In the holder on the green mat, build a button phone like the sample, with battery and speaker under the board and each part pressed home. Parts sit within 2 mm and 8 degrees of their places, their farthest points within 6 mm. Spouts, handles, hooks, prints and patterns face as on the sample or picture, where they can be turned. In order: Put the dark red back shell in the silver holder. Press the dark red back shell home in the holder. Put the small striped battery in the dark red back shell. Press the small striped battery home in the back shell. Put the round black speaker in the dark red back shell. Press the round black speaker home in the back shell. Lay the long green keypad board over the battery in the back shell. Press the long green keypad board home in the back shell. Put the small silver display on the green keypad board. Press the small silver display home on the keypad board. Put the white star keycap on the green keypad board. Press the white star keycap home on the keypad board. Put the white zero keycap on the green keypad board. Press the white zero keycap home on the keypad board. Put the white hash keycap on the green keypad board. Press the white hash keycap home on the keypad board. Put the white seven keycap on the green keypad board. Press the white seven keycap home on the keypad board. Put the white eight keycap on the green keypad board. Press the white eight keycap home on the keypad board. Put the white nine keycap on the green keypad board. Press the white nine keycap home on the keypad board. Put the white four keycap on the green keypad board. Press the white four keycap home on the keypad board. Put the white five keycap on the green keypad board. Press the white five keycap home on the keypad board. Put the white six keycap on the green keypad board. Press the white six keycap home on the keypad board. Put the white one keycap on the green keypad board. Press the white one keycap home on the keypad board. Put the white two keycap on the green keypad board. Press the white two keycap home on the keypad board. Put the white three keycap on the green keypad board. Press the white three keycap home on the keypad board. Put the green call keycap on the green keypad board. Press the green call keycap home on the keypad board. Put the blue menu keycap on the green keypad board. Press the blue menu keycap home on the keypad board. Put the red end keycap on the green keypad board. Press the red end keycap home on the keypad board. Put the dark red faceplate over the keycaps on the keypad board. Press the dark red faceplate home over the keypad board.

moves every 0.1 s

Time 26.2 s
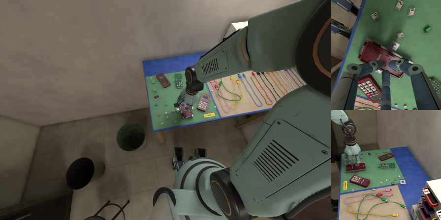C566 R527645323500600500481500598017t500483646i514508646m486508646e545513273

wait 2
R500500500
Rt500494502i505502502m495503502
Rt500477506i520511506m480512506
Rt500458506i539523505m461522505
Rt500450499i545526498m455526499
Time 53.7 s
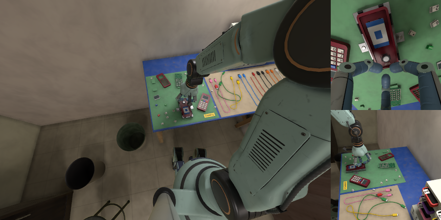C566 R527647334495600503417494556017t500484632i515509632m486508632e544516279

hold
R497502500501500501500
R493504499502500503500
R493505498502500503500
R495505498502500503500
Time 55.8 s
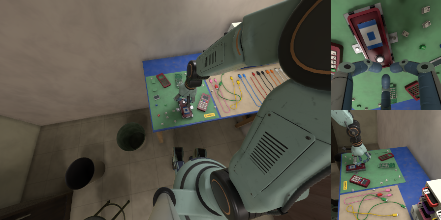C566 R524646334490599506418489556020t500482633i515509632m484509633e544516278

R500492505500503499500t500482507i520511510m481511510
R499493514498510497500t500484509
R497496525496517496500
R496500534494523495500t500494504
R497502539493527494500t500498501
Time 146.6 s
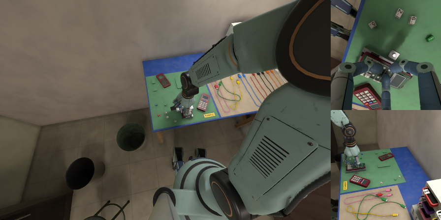C566 R524650321500600499481501598017t500484632i515509633m485509632e542515276

R499491499t500489507
R497489494501500500500t500492504
R491492485t500500499
R482500471t500505495
R476507462500501500500t500506495
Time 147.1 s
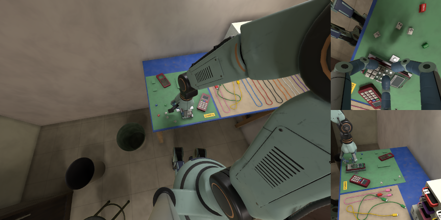C566 R520646314500600500481500598027t500476636i517510633m483510633e542512270

R478512464
R483515473
R492515487
R497511495
hold
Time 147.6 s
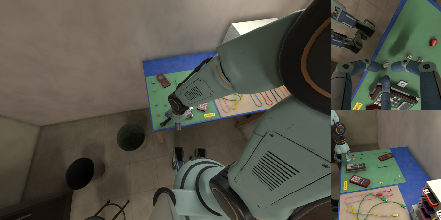C566 R513653302500600500482500598024t500480633i517510633m483510633e538513271

R500501500
R500500500500501500500
hold
hold
R500505501t500505499i496497500m504497500
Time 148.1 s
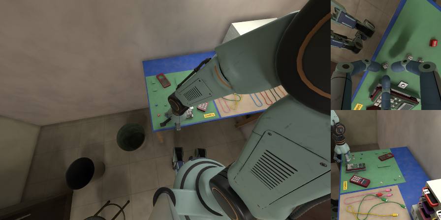C566 R512653302500600500483500599024t500480633i517510633m483510633e538513271

R500509501
R500508500t500504500i495497500m504497500
R500505500t500504500i495497500m504498500
Rt500504500i495498500m504498500
Rt500504500i495497500m504498500
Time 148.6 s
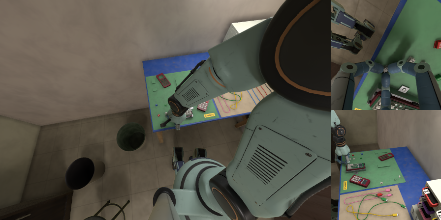C566 R512656302500600500483500599011t500486633i511506633m488507633e536515274

Rt500504500i495497500m504497500
Rt500500499i499499499m501500499
Rt500502497i497499497m504498496
hold
R501499500t500503498m505497497
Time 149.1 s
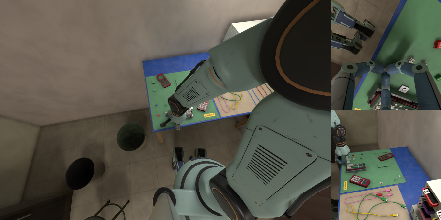C566 R512656302500600500483500599007t500488632i509505632m489506633e536515274

R501494500499499501500t500505497i495497496m507496495
R502488502499496501500t500504498i495497497m506496496
R510482510498490503500i496498497m505497496
R519478518495483506500
R527480526493477508500m506496496
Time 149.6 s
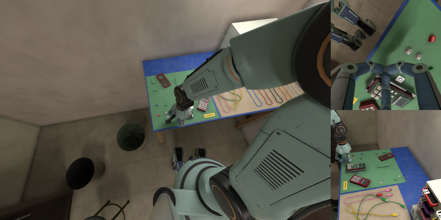C566 R517649306496600495469503595007t500488632i509505633m489506633e542512270

R530485529492474508500m506496495
R527493526492475506500t500505497i495497496m507495494
R520501520494480504500
R511507512496488502500
R504509504498494501500
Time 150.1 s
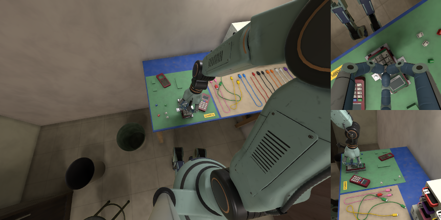C566 R529646318489597479435509576007t500488633i509505632m489506633e546516278

R500507500
hold
hold
hold
R500502500
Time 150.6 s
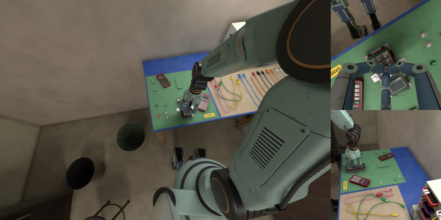C566 R529648318490597479434509574007t500488633i509505632m489506633e546517280

R500505501
R501504502
R502501502500500499500
R501500501503500498500
R500500500505500497500
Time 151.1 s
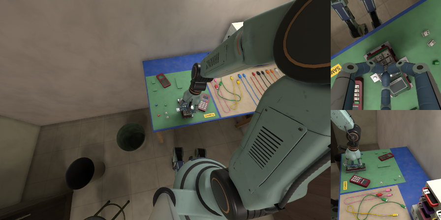C566 R529649318491598482434508575007t500488633i510505633m490506632e546517281

R500500500504500498500
hold
hold
Rt500504498i495497497m504496497
Rt500501499i498499499m502499499
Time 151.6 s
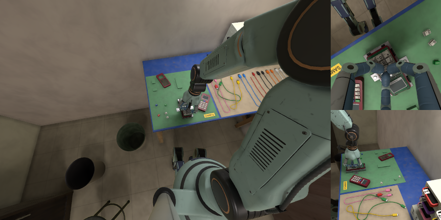C566 R529649318493598484434507575007t500488633i510505633m490505632e545516279

Rt500499500i501501500m499501500
Rt500497500i503502500m497502500
Rt500495500i504503500m495503500
Rt500496500i504502500m496502500
Rt500498500
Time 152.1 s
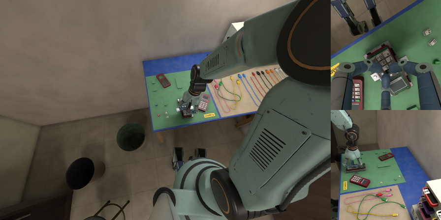C566 R529649318493598484434507575016t500483633i513508633m486508632e545516279

hold
R500499500501500500500
R500497500505500498500
R501496499508500496500
R506497497510500495500m500500501
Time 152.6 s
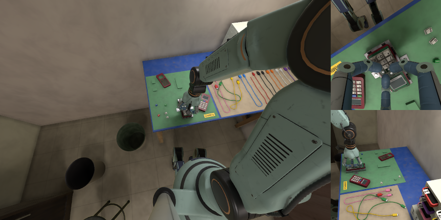C566 R529648319495599490434504575017t500483633i514508633m485508632e545515276

R511499497510500495500
R508502499506500496500
R503506501
R500510501
R500510500
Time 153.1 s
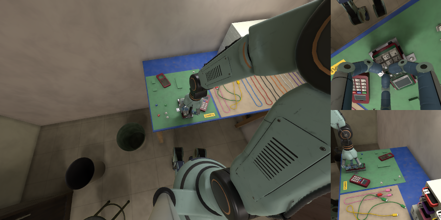C566 R532650318500600500434501575016t500484631i513507630m485508633e545513274

R500509500i502502502
hold
R500508500t500498504i504502505
Rt500497505
Ri505503506
